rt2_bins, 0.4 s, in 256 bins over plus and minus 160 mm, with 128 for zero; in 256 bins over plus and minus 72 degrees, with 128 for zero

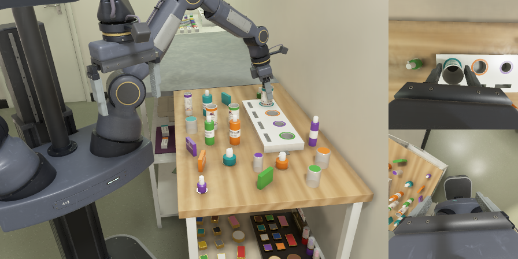R 373 56 310, 0 0 -100, 0 -100 0, 110. L 196 721 71, 16 19 -97, 76 -65 0, 55. Base. Camera 925 -224 564, -69 54 -48, 64 76 -5

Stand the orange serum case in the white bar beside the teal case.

0 128 128 128 128 128 128 0 128 125 166 128 128 130 127 128 128 128
